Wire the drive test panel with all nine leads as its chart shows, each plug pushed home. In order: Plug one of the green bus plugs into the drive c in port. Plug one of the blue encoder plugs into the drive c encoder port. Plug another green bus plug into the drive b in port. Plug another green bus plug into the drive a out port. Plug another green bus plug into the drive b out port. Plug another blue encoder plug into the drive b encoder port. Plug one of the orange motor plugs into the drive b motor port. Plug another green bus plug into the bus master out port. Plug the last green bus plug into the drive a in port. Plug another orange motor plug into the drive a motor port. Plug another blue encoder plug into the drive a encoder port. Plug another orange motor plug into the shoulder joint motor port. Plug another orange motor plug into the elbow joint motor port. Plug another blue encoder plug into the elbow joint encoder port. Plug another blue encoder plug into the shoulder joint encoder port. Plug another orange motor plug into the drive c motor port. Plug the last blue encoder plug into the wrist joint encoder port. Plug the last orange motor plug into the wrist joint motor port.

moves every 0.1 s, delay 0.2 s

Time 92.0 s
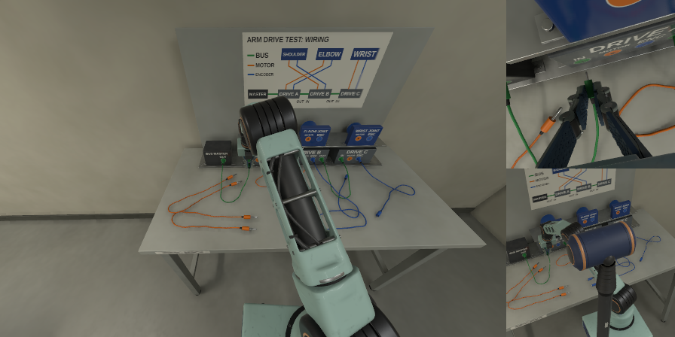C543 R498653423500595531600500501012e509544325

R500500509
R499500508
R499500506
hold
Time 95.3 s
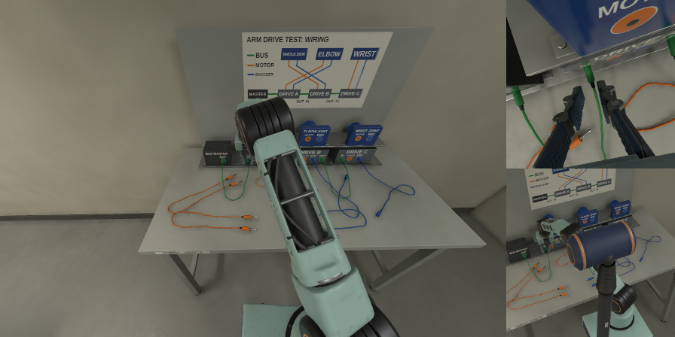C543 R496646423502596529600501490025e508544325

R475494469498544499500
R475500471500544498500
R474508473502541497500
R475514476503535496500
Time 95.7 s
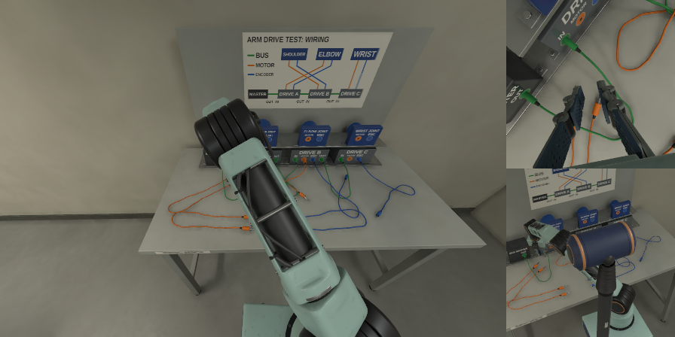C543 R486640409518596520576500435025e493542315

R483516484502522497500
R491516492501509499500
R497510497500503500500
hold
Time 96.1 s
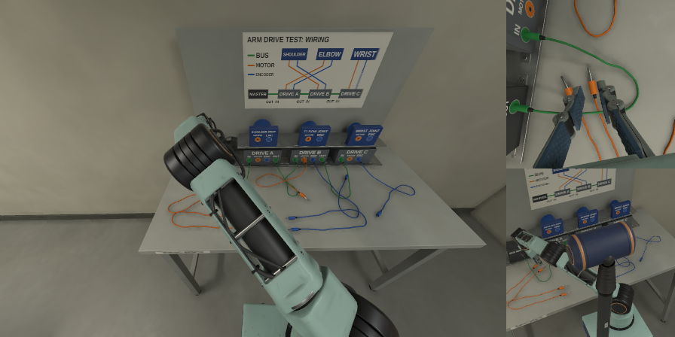C543 R477646400529595513541500409025e480551311

hold
hold
R501509501500499500503
R501517501
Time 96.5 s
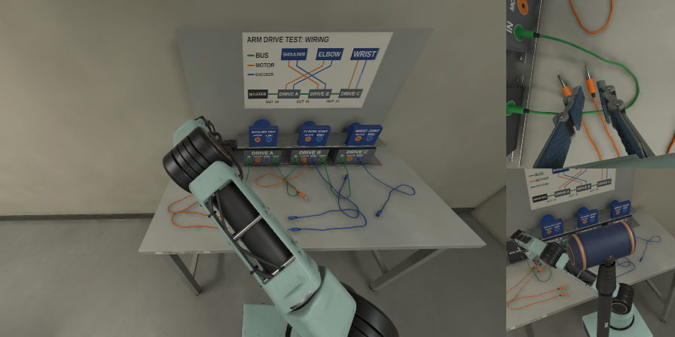C543 R477647400529595513540500408025e479553311

R500521501500499501500
R500520501
R500518501
R500515500
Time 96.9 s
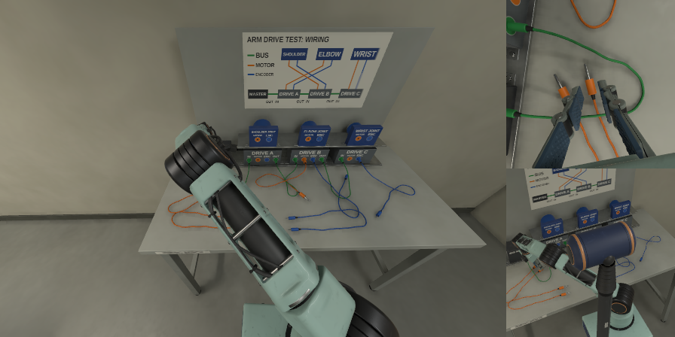C543 R477655400529595513541500409028e479555312

R500511500
R500508500500500500472
R500505500
R500503500
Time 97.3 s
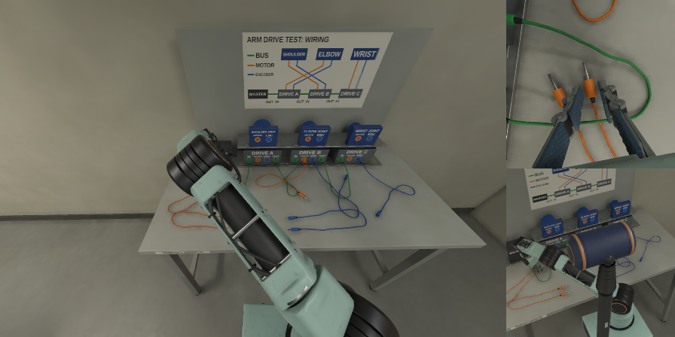C543 R477661400529595513541500409028e478558313

hold
hold
R500493500
R501484500500499500500
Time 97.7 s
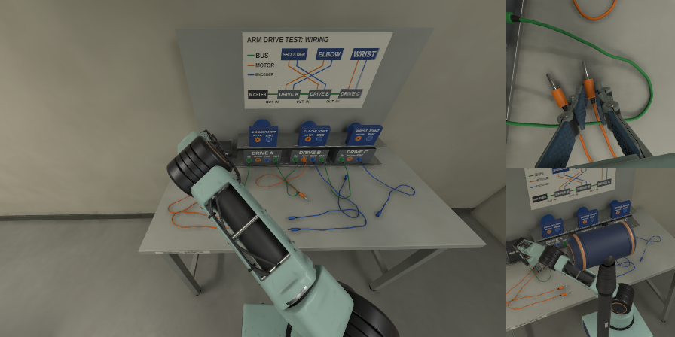C543 R477662400529595513541500409015e478559314

R506470503500496500500
R513462505499491501500e511475494
R524464509498480502500
R533473512497470502500
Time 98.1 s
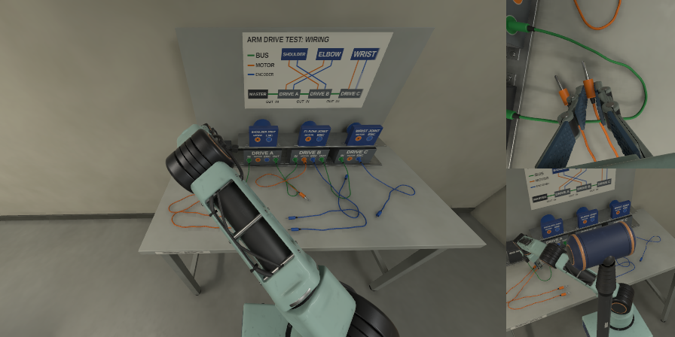C543 R479652401528595514546500411015e479555312

R538484515498465502500
R539492516499462502500
R539499517500460501500
R538506519502460500500
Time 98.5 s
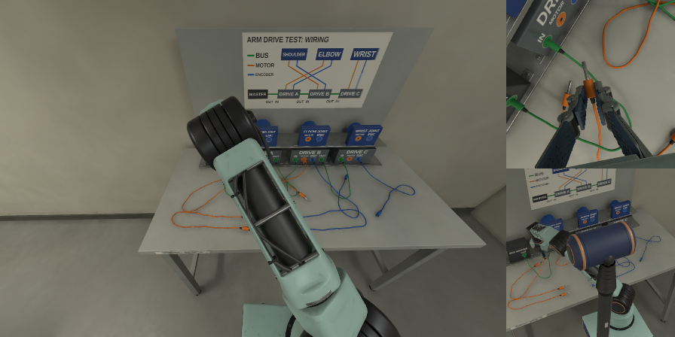C543 R493642407516596522580500440015e492540312

R531516522503465499500
R522522523504471499500
R511521518503483499500
R504516511
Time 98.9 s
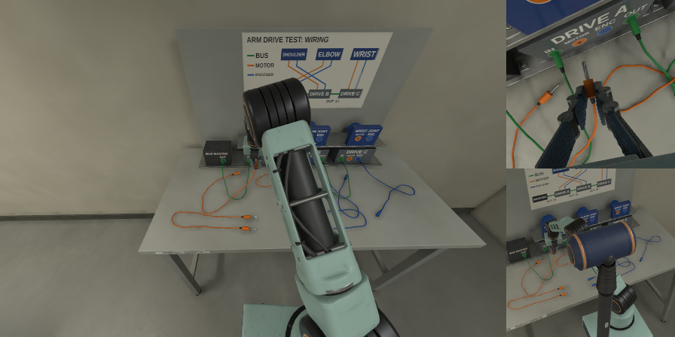C543 R508647415502595530600501492015e511535318

R499508505
hold
hold
hold
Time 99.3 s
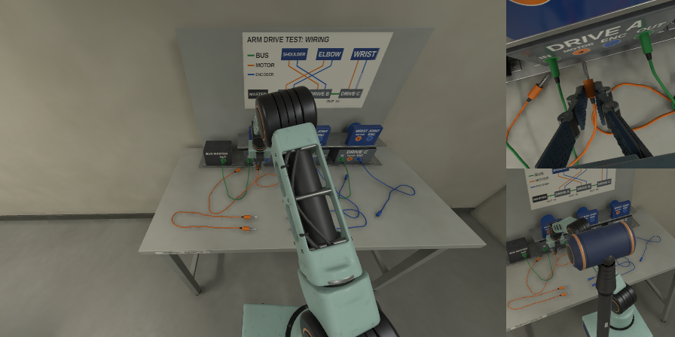C543 R510653420499595532600500502015e516539324

R500499504
R501498509499499500500
R501499511
R500501512
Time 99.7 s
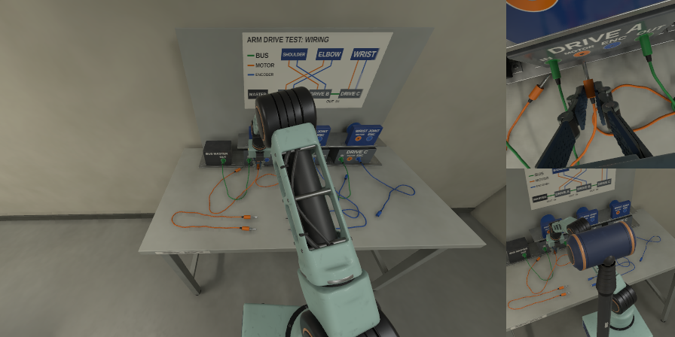C543 R510652421499595532600500502015e516539324

R500500512
R500500512
R500500510
R500500510
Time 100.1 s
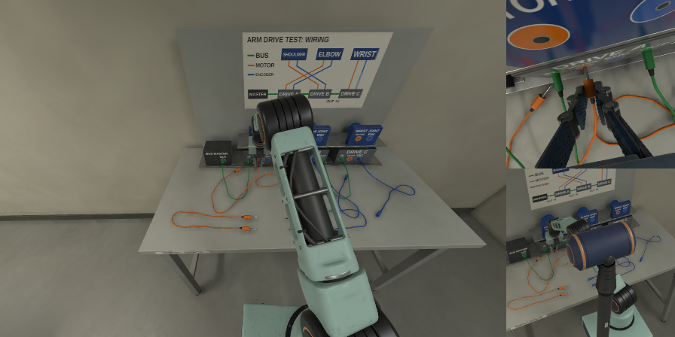C543 R510652426499595530600500502015e517543327

R499500509
R499500509
R499500511
R500500513
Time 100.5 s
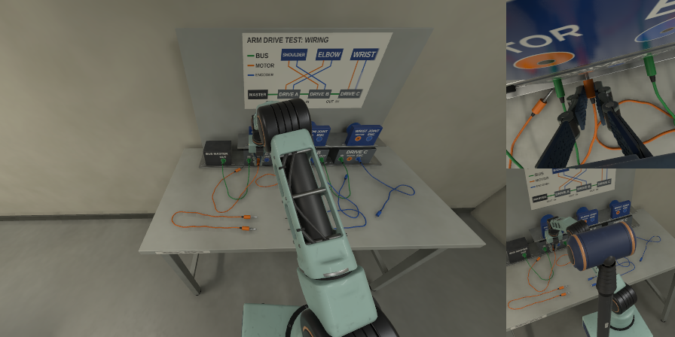C543 R510652429499595530600500502015e517546330

R499500513
R499500512
hold
R500500508
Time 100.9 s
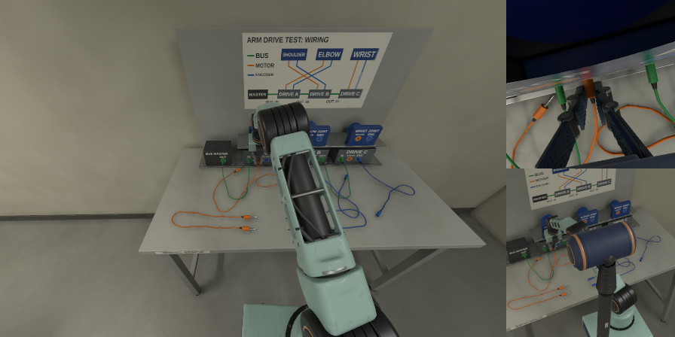C543 R510652431499596529600500502015e517549331

R500500504
R500500500
hold
hold
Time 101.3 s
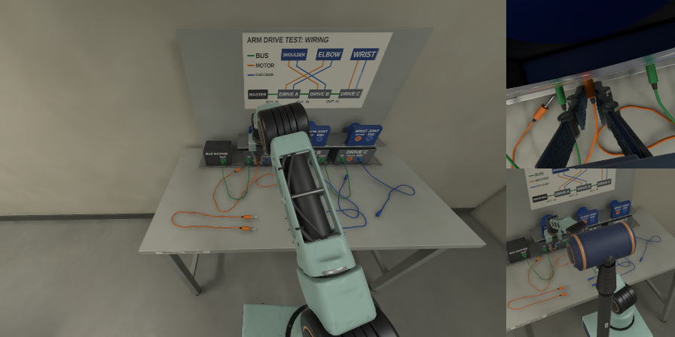C543 R510652431499595530600500502015e517549331

R500499500500500500510
hold
hold
hold
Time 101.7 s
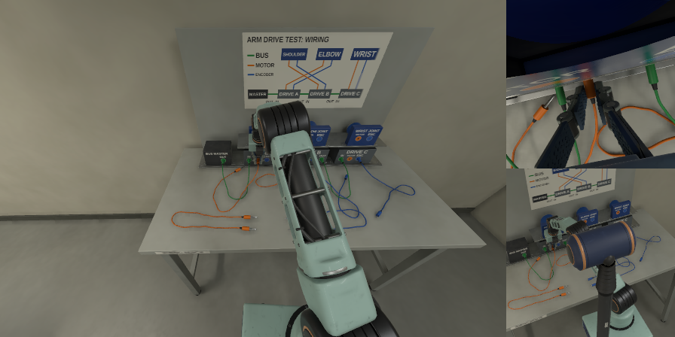C543 R510652431499595531600500502021e517548330

R500500499500500500497
R500495494
R502490486
R506483474500497500500
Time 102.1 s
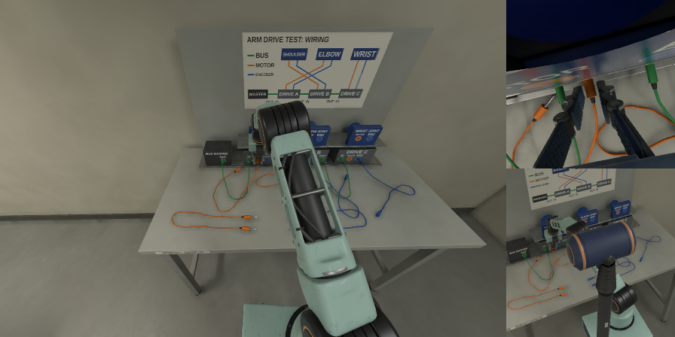C543 R510652430499595531600500502022e517548330

R510478462499493499500
R514478453497487498500
R517481449495480498500
R521484448495474498500
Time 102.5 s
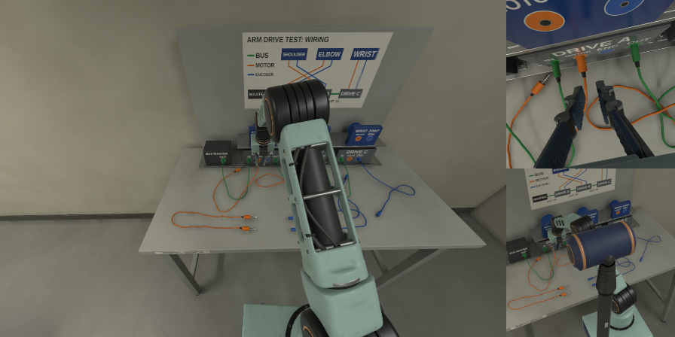C543 R513644417498595530600499510022e520536322

R522486446495470498500
R522490446495467498500
R523492446495465498500e526481472
R525495446496465500500e524484473
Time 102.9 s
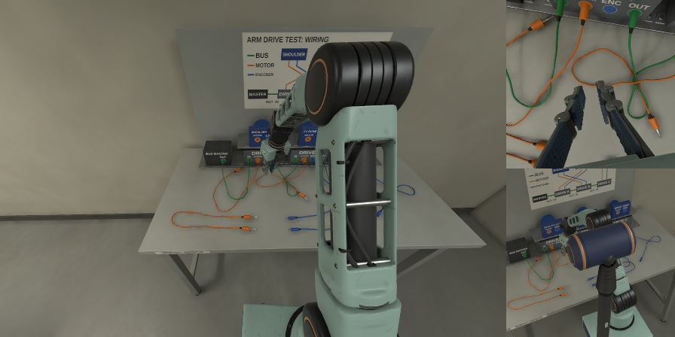C543 R522637394490597523588498548022e532521308

R525497446496464501500
R526500447497464502500
R525504447498465503500
R525509447500467504500
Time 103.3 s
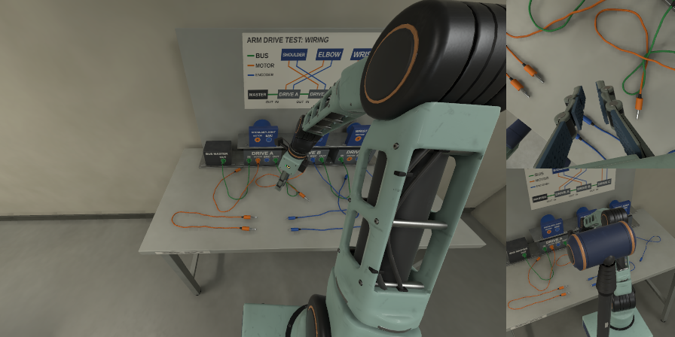C543 R532635371481598511551500586022e543513295

R524515449500470504500
R521523457500477503500
R517528466500485502500
R510525480499492501500
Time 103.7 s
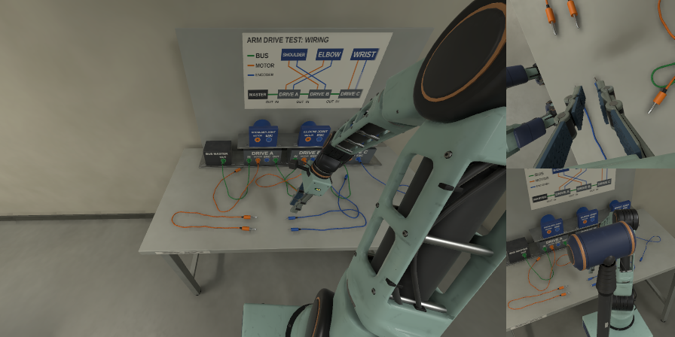C543 R543640348473596502506500600022e551510286

R504519492
R500510498
R500503500
hold
